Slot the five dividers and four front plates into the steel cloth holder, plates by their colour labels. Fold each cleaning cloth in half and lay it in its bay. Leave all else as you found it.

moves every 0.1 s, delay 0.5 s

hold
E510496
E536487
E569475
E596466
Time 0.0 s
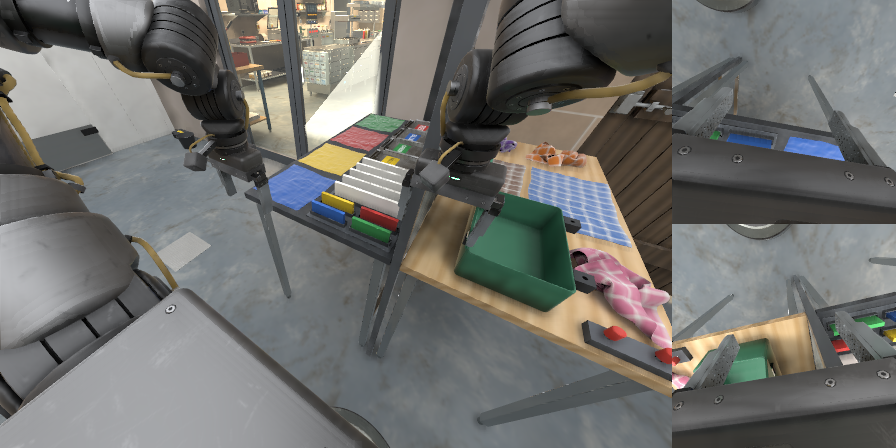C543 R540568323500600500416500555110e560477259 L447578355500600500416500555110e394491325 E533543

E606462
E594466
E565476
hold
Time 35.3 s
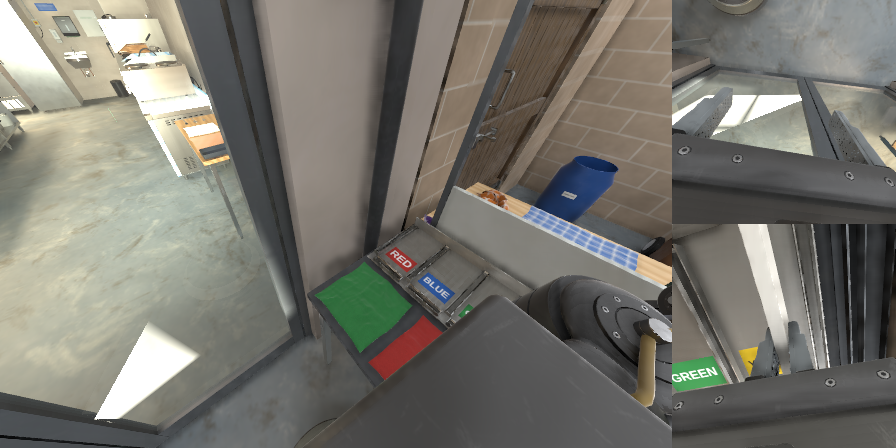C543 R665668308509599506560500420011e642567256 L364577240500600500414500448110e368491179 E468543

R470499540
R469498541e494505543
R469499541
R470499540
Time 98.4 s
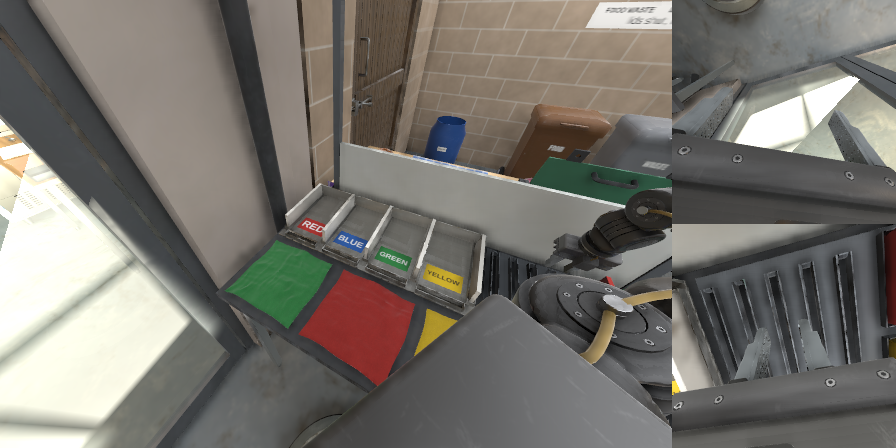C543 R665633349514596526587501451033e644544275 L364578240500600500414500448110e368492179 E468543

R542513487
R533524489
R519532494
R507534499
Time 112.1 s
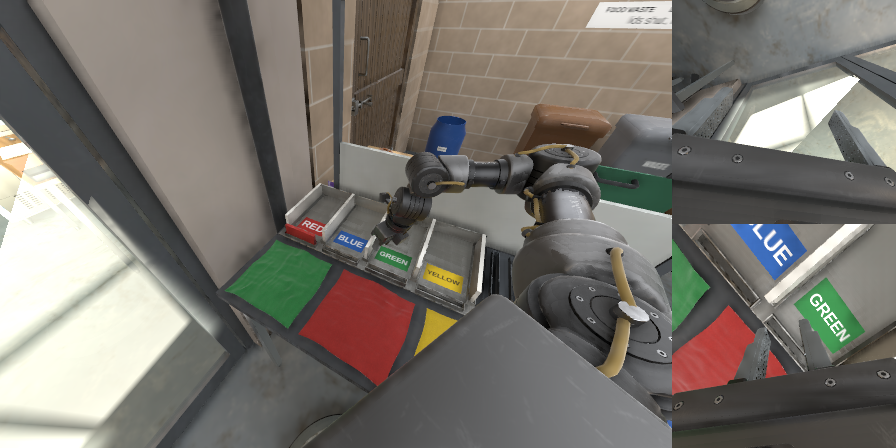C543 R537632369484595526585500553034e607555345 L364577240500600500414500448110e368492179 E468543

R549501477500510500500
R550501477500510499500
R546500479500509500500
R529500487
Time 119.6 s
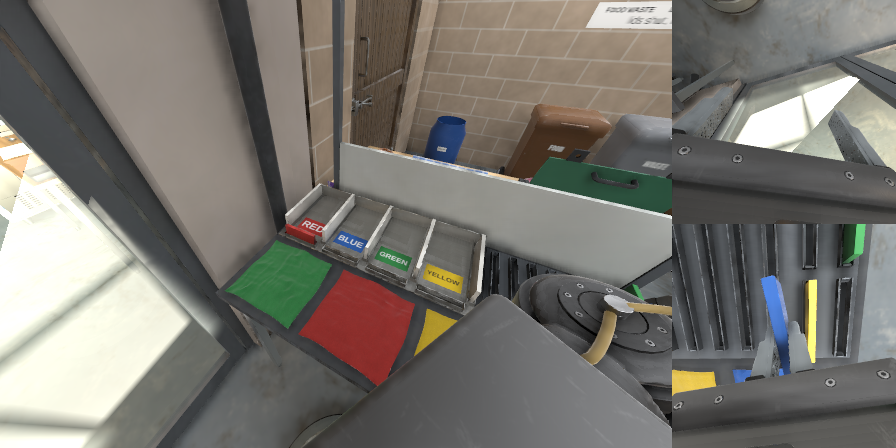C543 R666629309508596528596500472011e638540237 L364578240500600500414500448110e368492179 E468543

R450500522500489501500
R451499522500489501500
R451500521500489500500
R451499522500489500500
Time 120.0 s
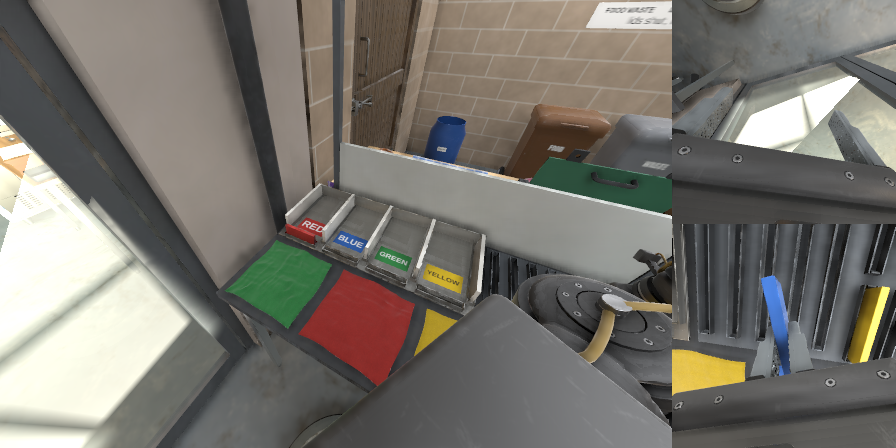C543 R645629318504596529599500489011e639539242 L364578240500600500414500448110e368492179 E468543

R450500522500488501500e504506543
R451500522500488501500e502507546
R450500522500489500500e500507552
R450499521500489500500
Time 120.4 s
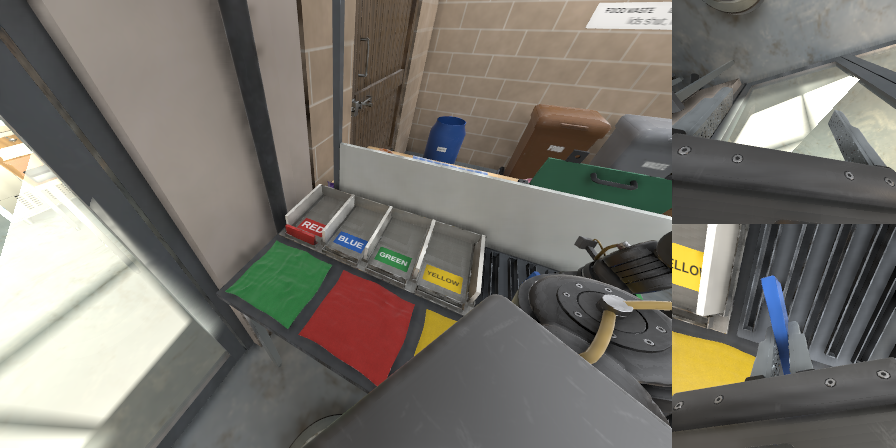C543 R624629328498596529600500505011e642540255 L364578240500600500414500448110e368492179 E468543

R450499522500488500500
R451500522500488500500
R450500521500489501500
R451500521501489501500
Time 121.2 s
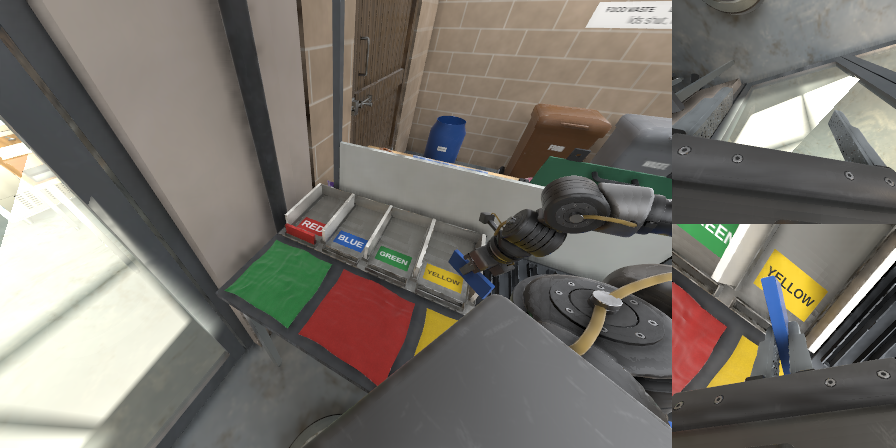C543 R582628347489596527592500538011e639545300 L364577240500600500414500448110e368492179 E468543

R451500521500488500500e462510546
R451499521501488500500e460508541
R451499522501489500500
R451500520500489500500e458505534
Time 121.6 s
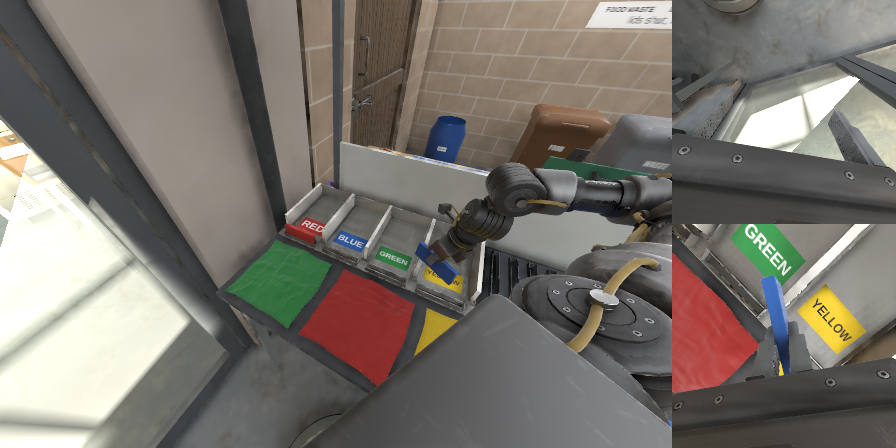C543 R561628356484595525585501553011e627552324 L364577240500600500414500448110e368492179 E468543

R452499521500489500500e459499530
R452499521500489500500e459494527
R451499521501489500500e457492525
R451499521501489500500
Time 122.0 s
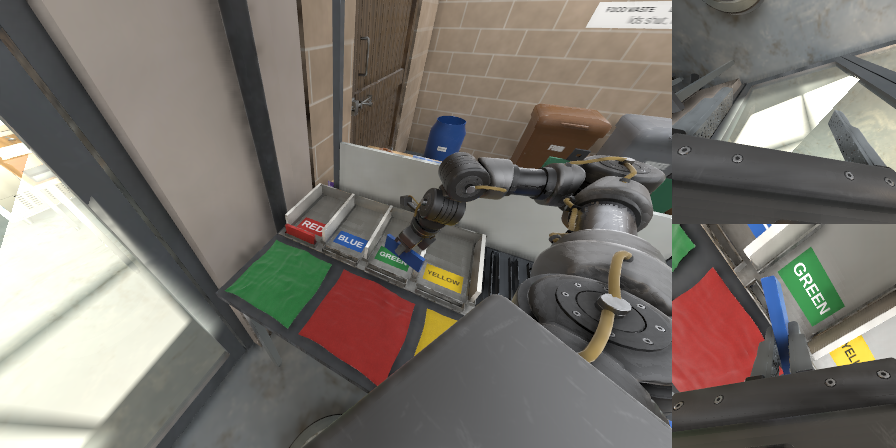C543 R540628365480595522574500567011e610557342 L364577240500600500414500448110e368492179 E468543

R453501520500489501500
R460512517500491501500
R470525513501493500500
R485534507501496500500
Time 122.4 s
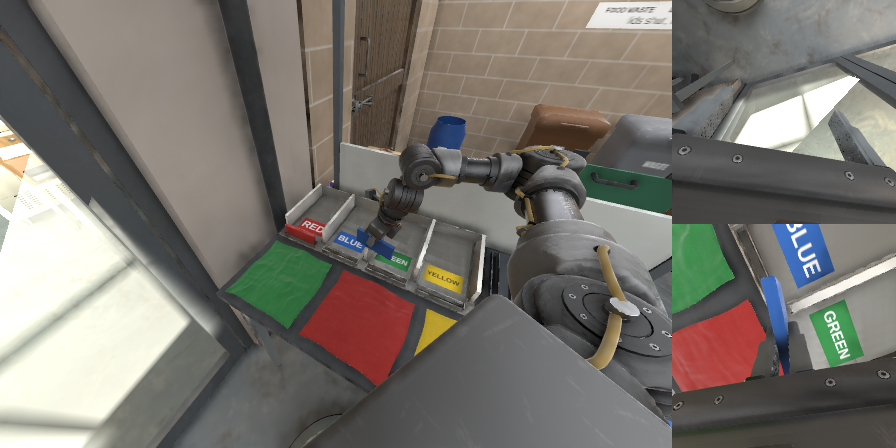C543 R519629374477596518563500578011e592555354 L364578240500600500414500448110e368492179 E468543

R496536502
R501530499
R502520499
R501510499
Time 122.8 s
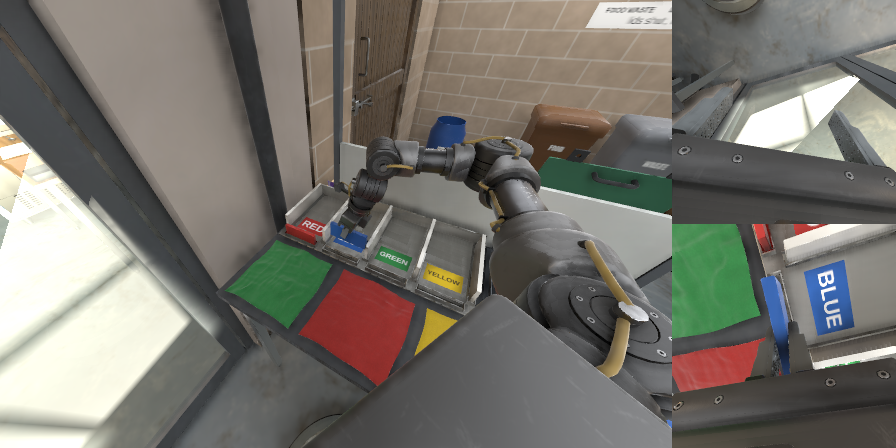C543 R501632382474596514551501586011e576558361 L364577240500600500414500448110e368492179 E468543

hold
hold
hold
R501502499
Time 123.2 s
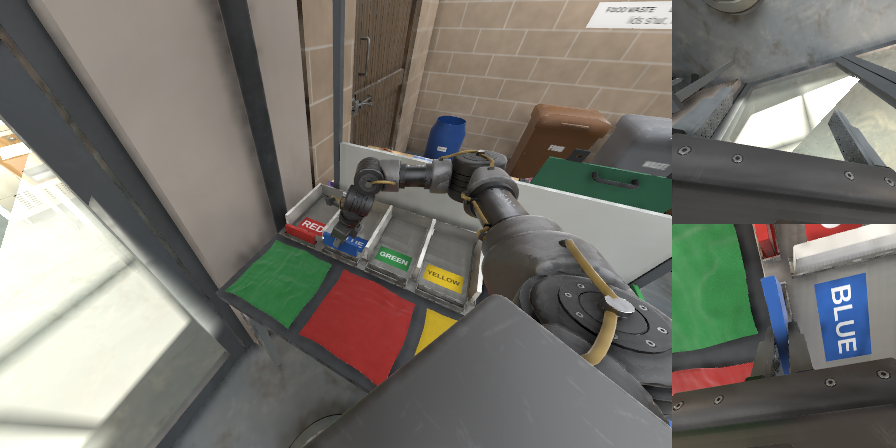C543 R498645383474595514548500588011e574565360 L364577240500600500414500448110e368492179 E468543

R501504499499500500500
R500505499
R500505500
R500506500
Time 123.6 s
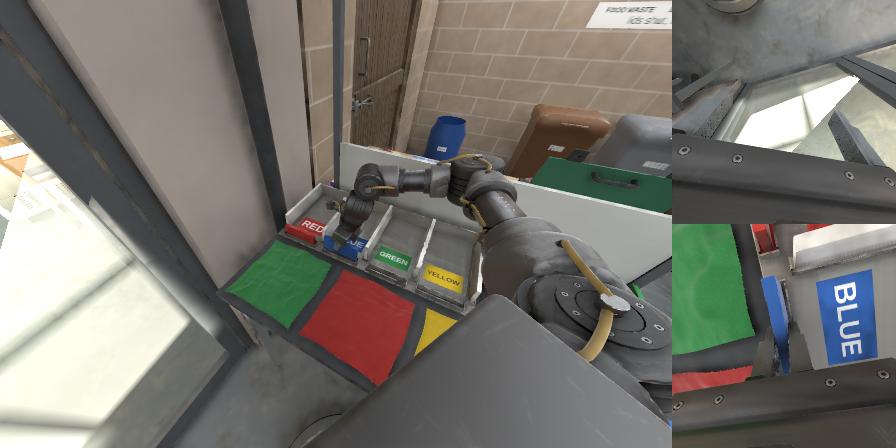C543 R499647383474595515548500587011e574565360 L364577240500600500414500448110e368492179 E468543

R500506500
R500505499
R500505499
R500505500
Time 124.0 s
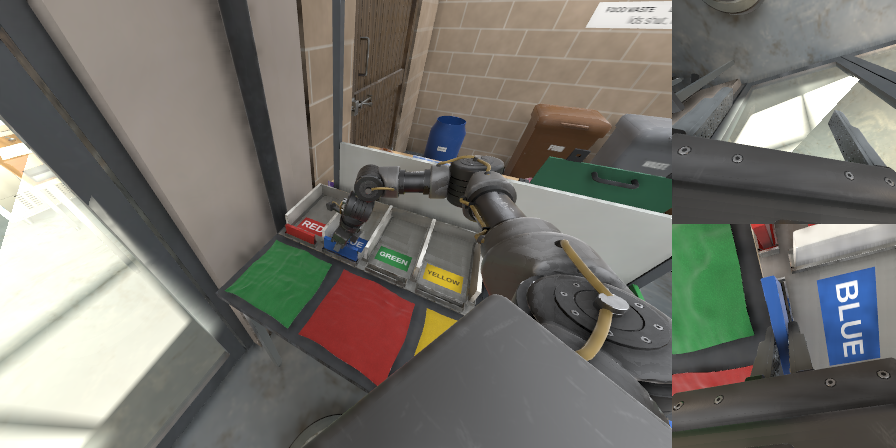C543 R498649383474596514548501588011e574566360 L364577240500600500414500448110e368492179 E468543

R500505500
hold
hold
hold
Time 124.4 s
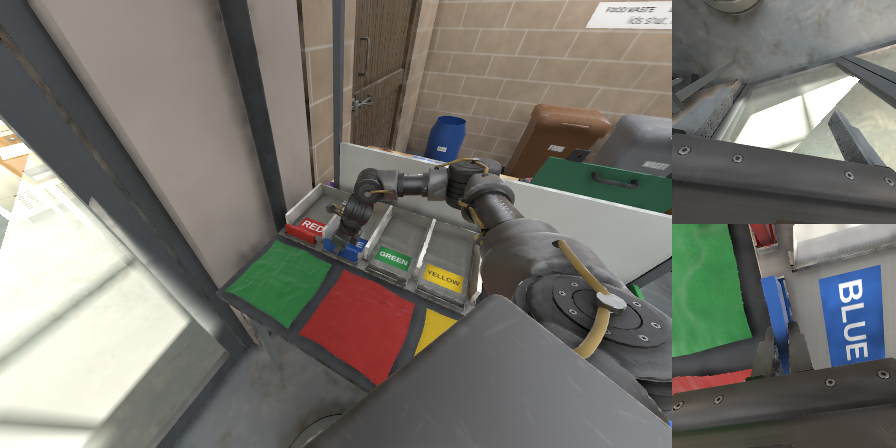C543 R499651383474596514549501587011e573568360 L364577240500600500414500448110e368492179 E468543

R501502500500500500523
hold
hold
hold
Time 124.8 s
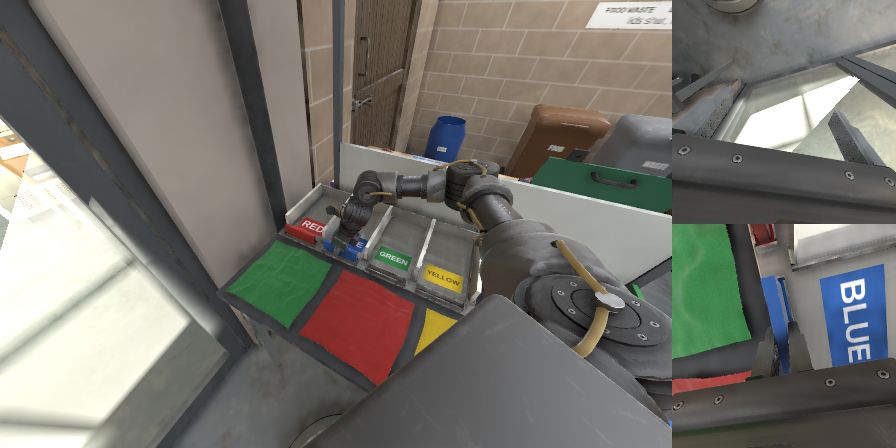C543 R498652383474596514549500587011e573568360 L364577240500600500414500448110e368492180 E468543

hold
hold
hold
hold
R500493500
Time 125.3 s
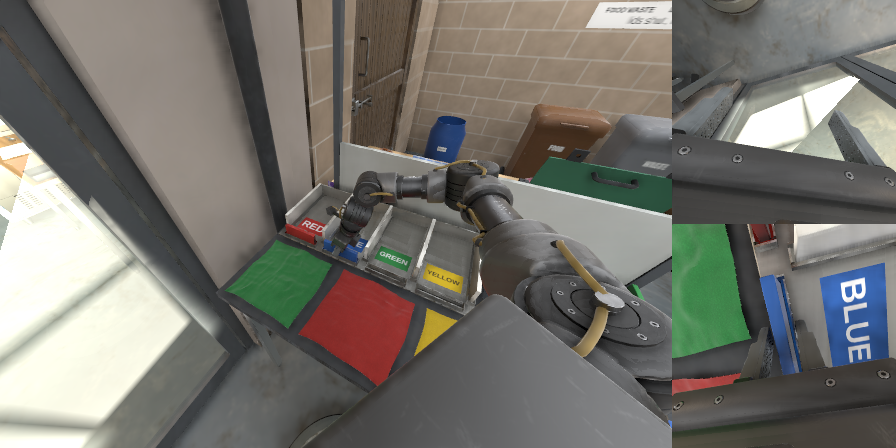C543 R499653383474596514548500587034e573569360 L364577240500600500414500448110e368492179 E468543

R500485500
R500474500
R501465499500501500500
R508459498500502500500
R518460496500504499500
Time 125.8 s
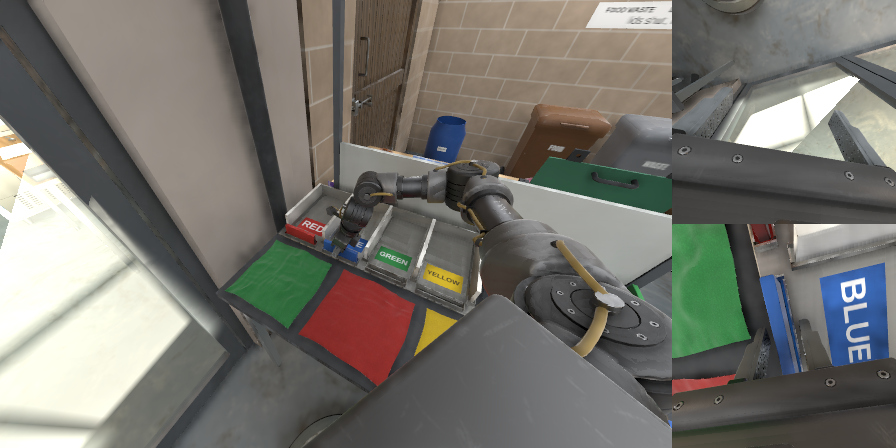C543 R499652383474596514549500587034e574568360 L364577240500600500414500448110e368492179 E468543

R533475492499507499500
R546490489499510500500
R553500487500511500500
R554501487500511500500
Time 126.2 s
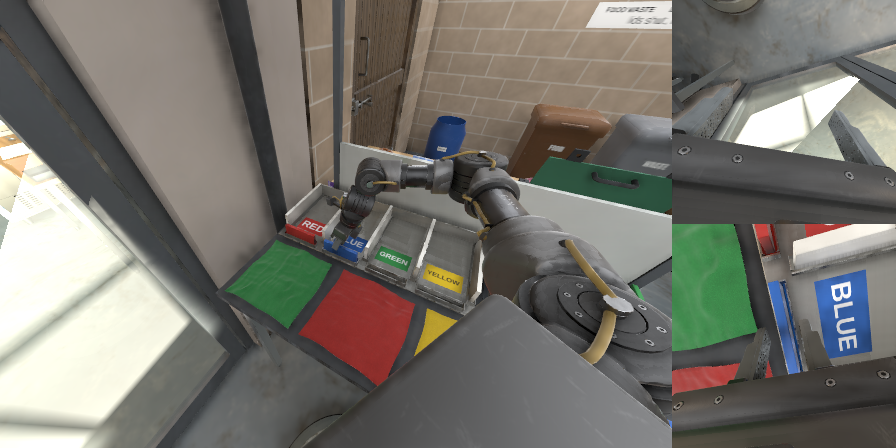C543 R500638383474595515550500587034e576561360 L364577240500600500414500448110e368492179 E468543

R553501487500511500500
R552501487500511500500
R551500487500511500500
R552501487499511500500
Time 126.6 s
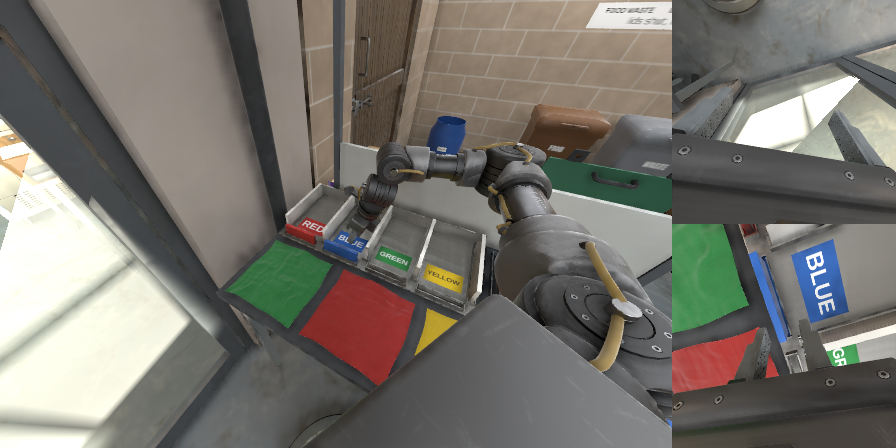C543 R517632379477596518560500580034e592557354 L364577240500600500414500448110e368492179 E468543

R553501487499511500500
R553501487500511500500
R552500486500511499500
R552500486500511499500
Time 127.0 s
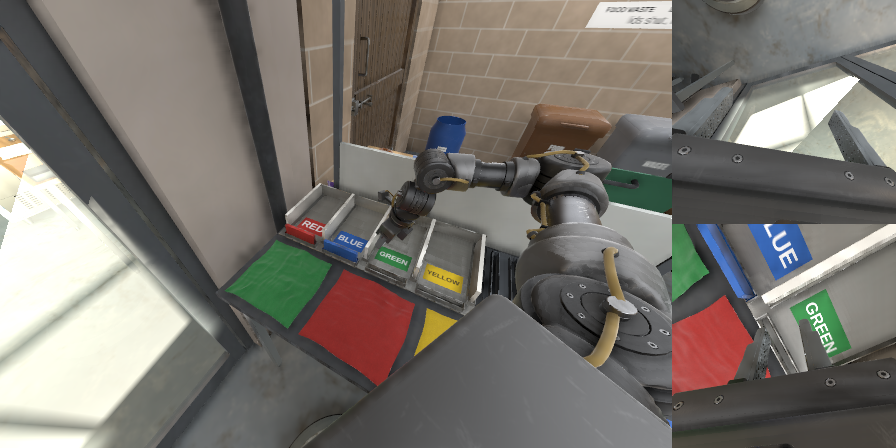C543 R539632373479595522573500569034e611556342 L364577240500600500414500448110e368492179 E468543

R552500487500511500500
R552501487500511500500
R553501487500511500500e522493454
R553501487499511500500
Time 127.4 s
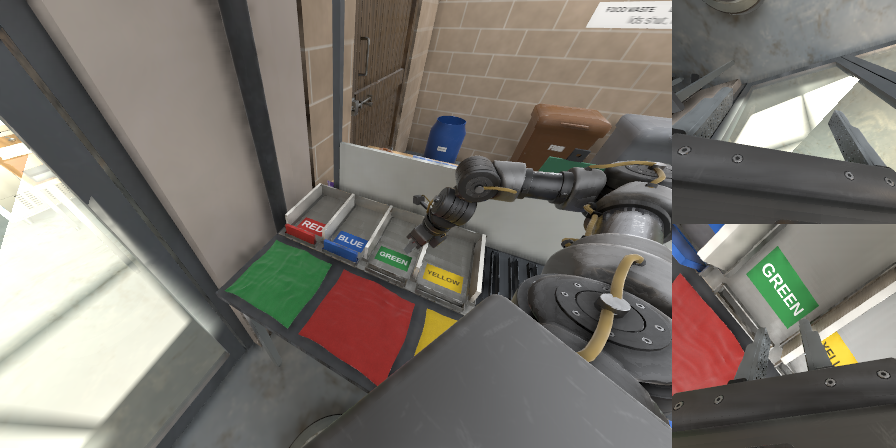C543 R562632367483596524583500556034e626553325 L364577240500600500414500448110e368492179 E468543

R552500487500511500500
R552500487500511499500
R551500487500511500500
R552500487500511500500e507496463
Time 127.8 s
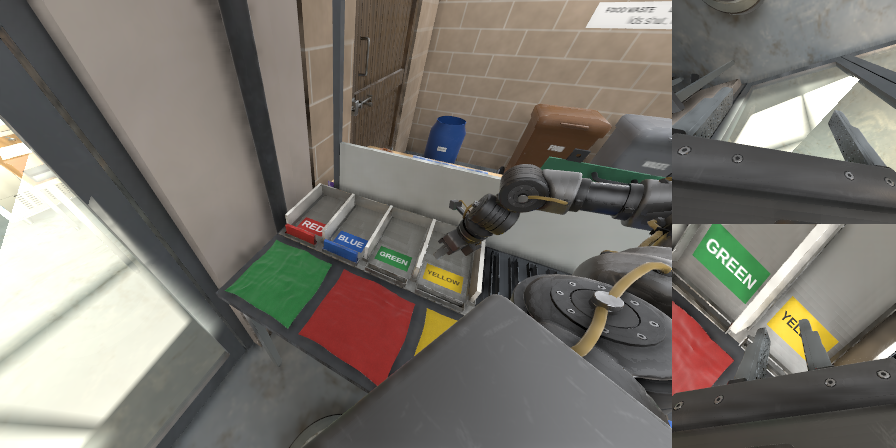C543 R584633361488596527591500542034e637549305 L364578240500600500414500448110e368492179 E468543

R553501486500511500500e505497465
R553501486500511500500e503497470
R552500487500511499500e502497474
R552500487500511499500e501499478
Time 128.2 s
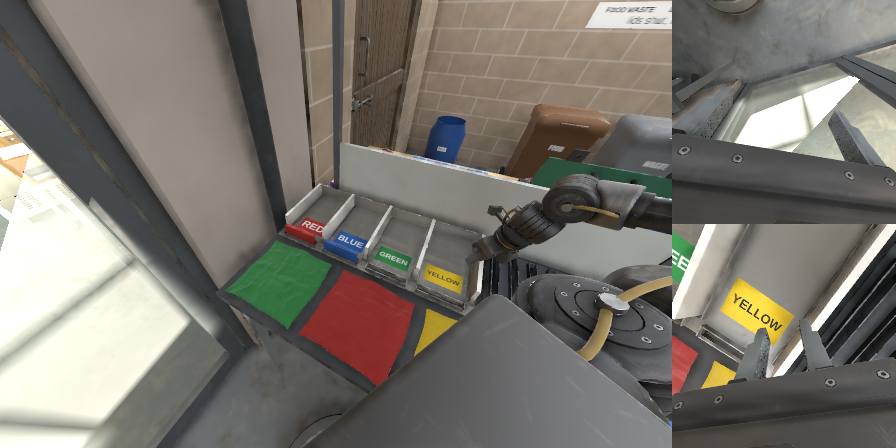C543 R606633356492596528597500526034e642545288 L364578240500600500414500448110e368492179 E468543

R552501487500511500500
R552500487500511500500
R552500486500511499500
R553500486500511499500
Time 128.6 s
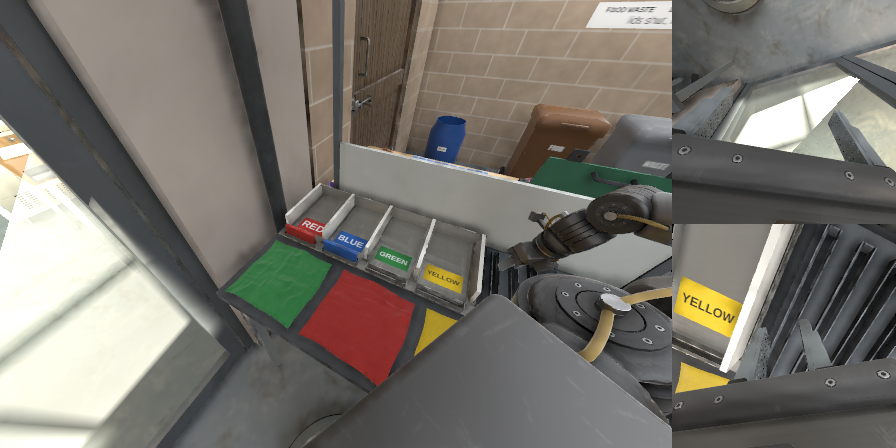C543 R629633350497596529599500510034e644544274 L364578240500600500414500448110e368492179 E468543

R553500486500511500500
R553501486500512500500e500503499
R552501487500511499500e500504502
R551500487500511499500e501506505
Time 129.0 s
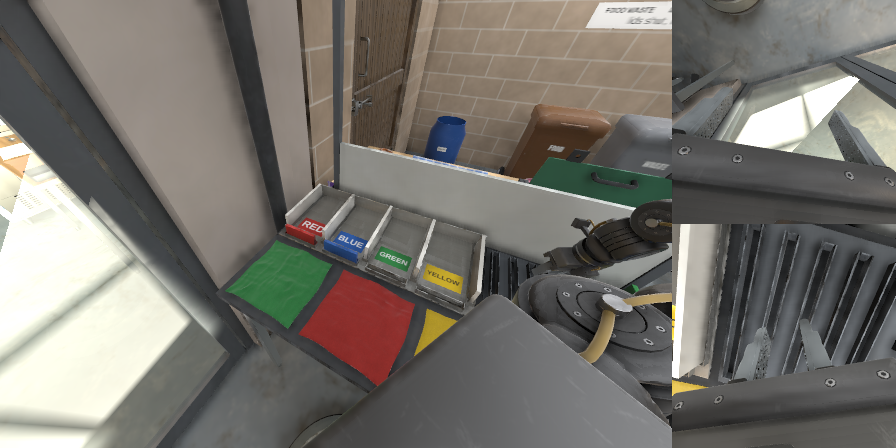C543 R651633344502596529600500494034e644543267 L364578240500600500414500448110e368492179 E468543

R552500487500511499500e501506510
R552501487500511500500e501505516
R552501486500511500500
R552502486500511499500
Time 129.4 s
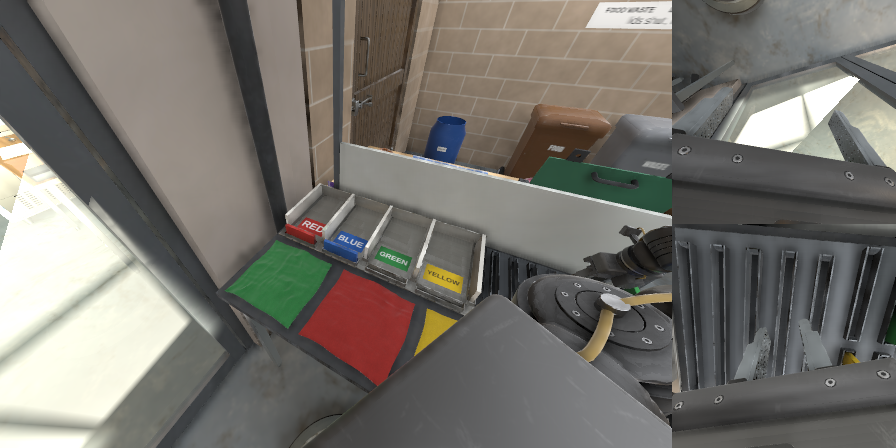C543 R674633338506596528597500478034e644543267 L364577240500600500414500448110e368492179 E468543

R544512488500510499500
R537521491500508499500
R523528495499505499500
R510533499
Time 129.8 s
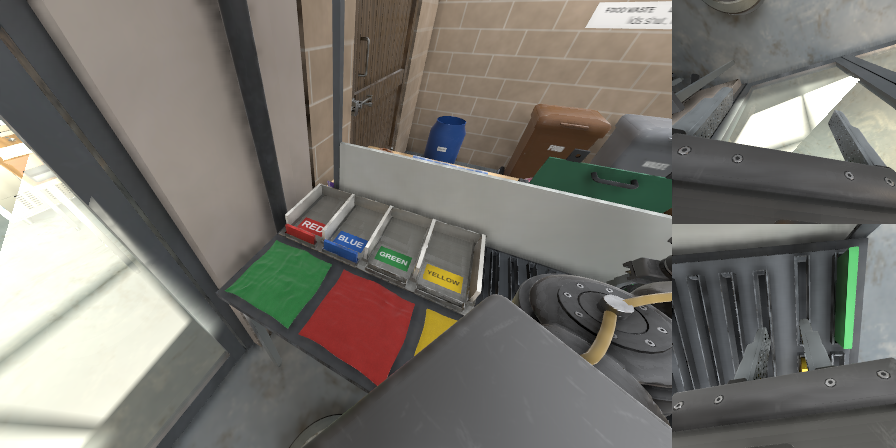C543 R696634332510596527593501462034e644546274 L364578240500600500414500448110e368492179 E468543

R501530500
R499520500
R499510500
hold
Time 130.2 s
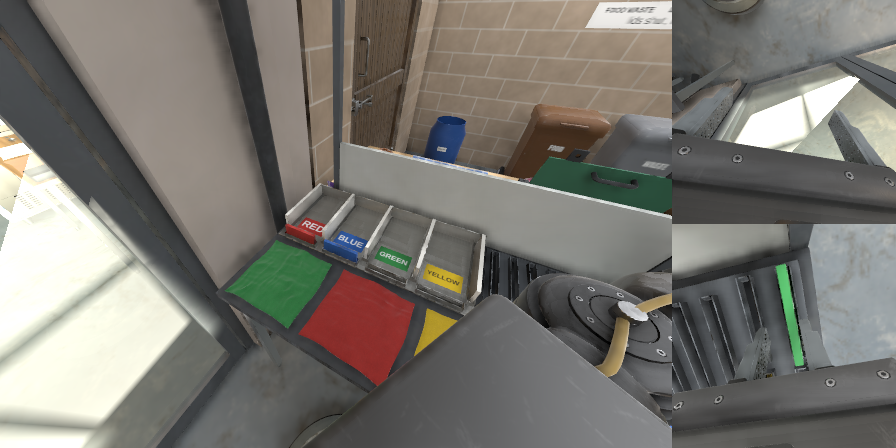C543 R711641327514596526588500452034e642557289 L364577240500600500414500448110e368492179 E468543

hold
hold
R500500500500500500466
hold
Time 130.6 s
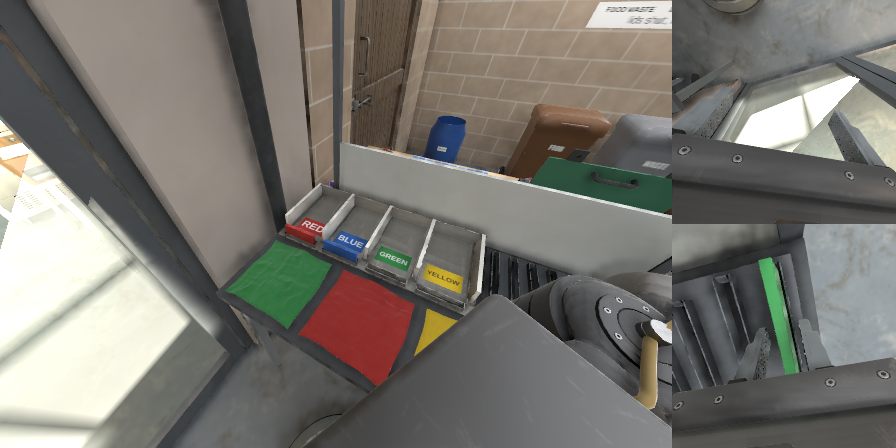C543 R712651328514596525587500451034e641564292 L364577240500600500414500448110e368492179 E468543

hold
hold
hold
hold
hold
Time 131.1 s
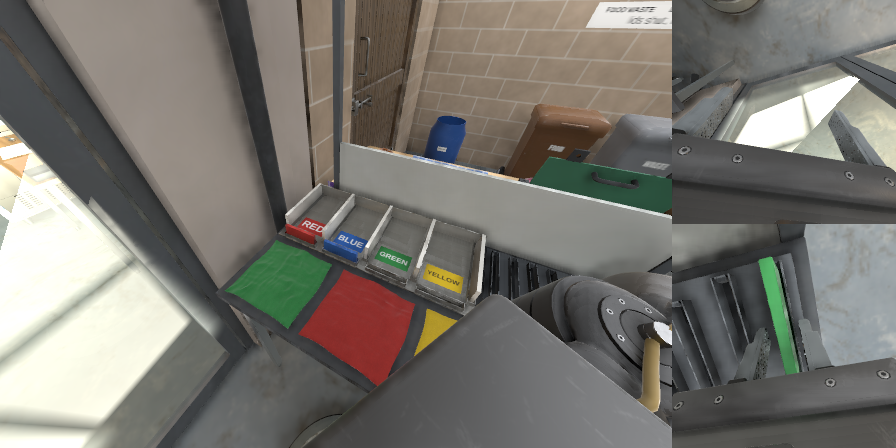C543 R712651328514596525587500451025e641565292 L364578240500600500414500448110e368492179 E468543

hold
R500492500e501495499
R500484499e502489496
R499473499e504481494
R499463499e503475491
R497454500e503468488
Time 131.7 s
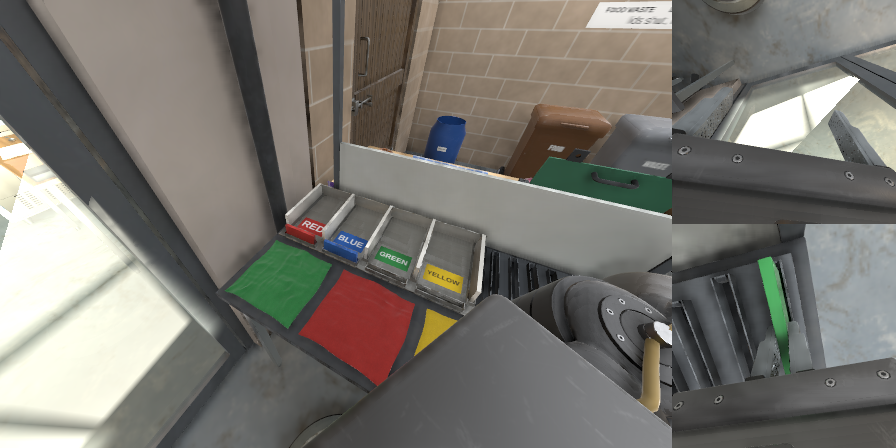C543 R712651328514596525587500451011e641565292 L364578240500600500414500448110e368492179 E468543

R492452501e504464481
R475466506501494501500e505469466
R459484509501488501500e504479457
R449494511501486500500
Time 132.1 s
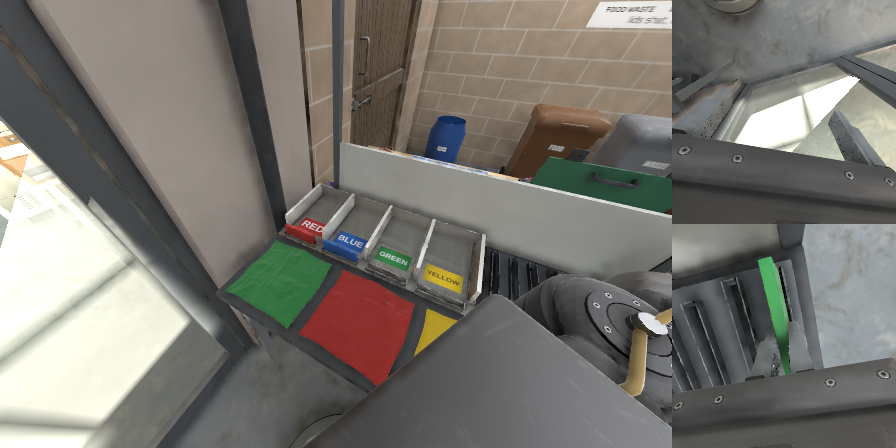C543 R711640327515596525587499451011e642557289 L364577240500600500414500448110e368492179 E468543

R446498511501486500500
R444500511500485501500
R443501511500485501500
R444502511500486501500
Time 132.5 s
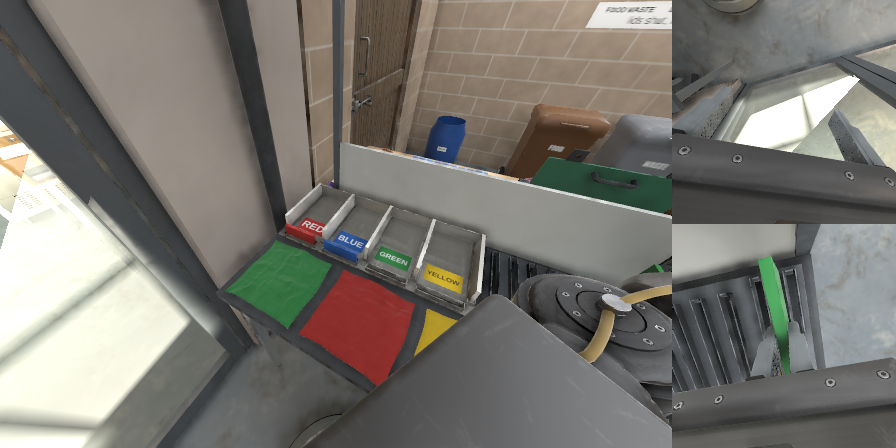C543 R702626329512596526591499459011e644544276 L364578240500600500414500448110e368492179 E468543

R443502512500486502500e500503489
R444501511500486502500
R443501511500485501500
R444501511500485501500
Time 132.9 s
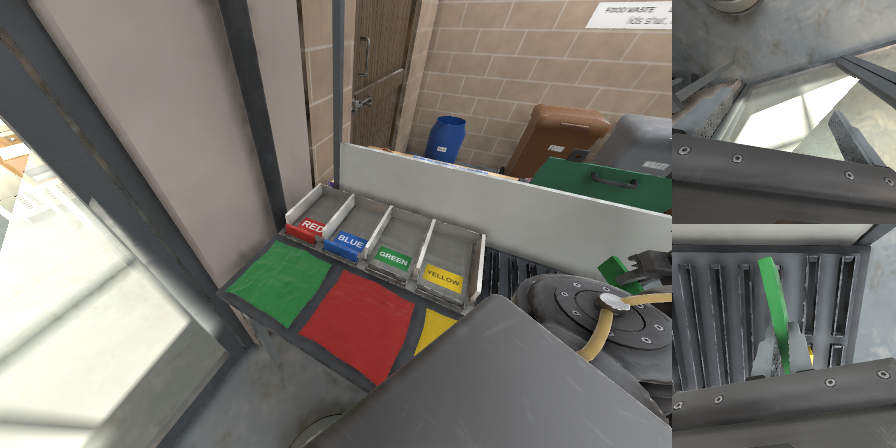C543 R679625334508596528598498479011e643541264 L364577240500600500414500448110e368492179 E468543

R444500511500485501500
R444500510500486501500e501502509
R444500510500486501500e501505514
R445500510500486501500e501506518
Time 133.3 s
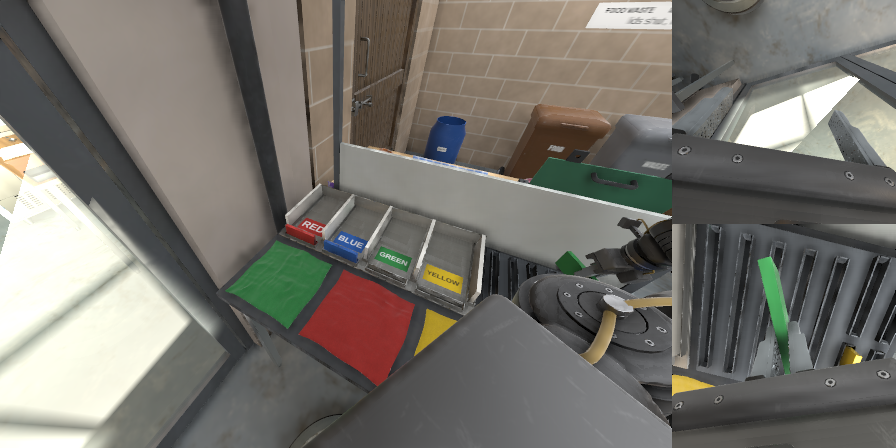C543 R656626339501596529600499500011e643542261 L364578240500600500414500448110e368492179 E468543

R446500510500486500500
R445500510500485501500
R445500510500485501500
R446500510500486500500
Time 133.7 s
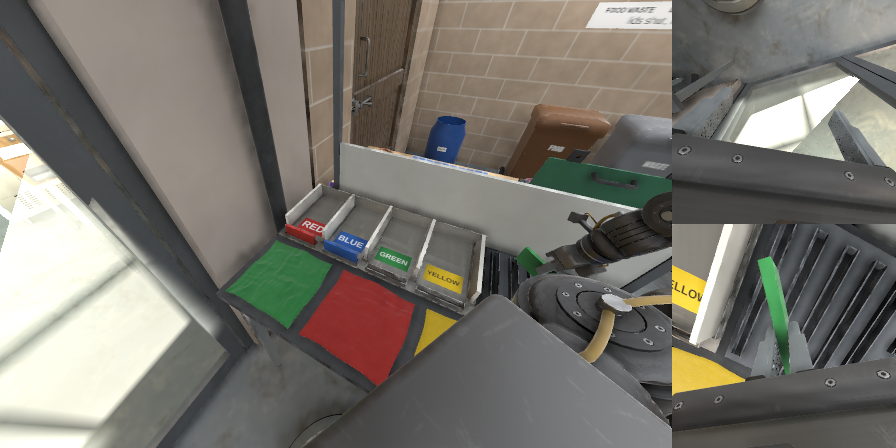C543 R632626343494596528598499521011e644542265 L364578240500600500414500448110e368492179 E468543

R446500510500486500500
R445500510500486501500e492509543
R445500510500486501500
R446500509500486500500
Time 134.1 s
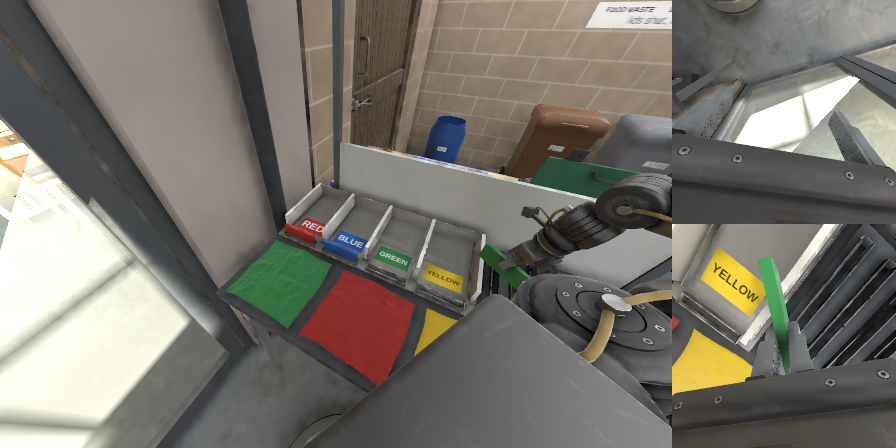C543 R609626348488596526591500542011e644543277 L364577240500600500414500448110e368492179 E468543

R445500509500485500500
R445500510500485500500
R445500510499486500500
R446499509499486501500
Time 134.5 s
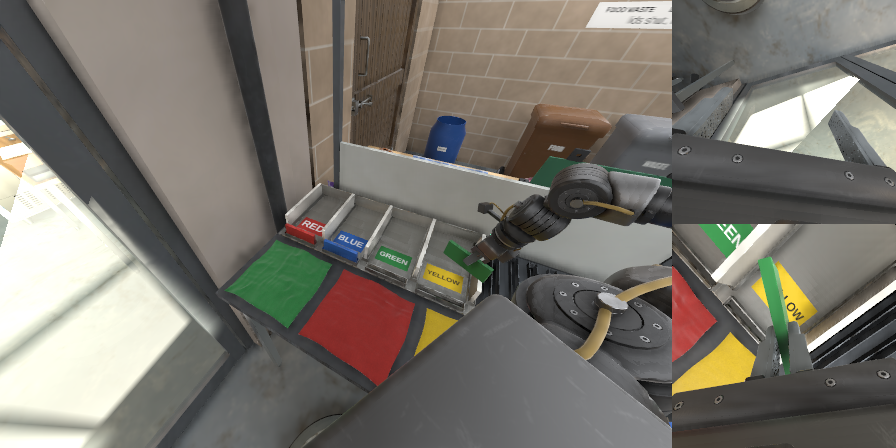C543 R586625352483596523581500559011e640545295 L364577240500600500414500448110e368491179 E468543

R447500509500486501500
R451508508501487500500e465510544
R458518507500489500500e467509536
R474528505500493500500
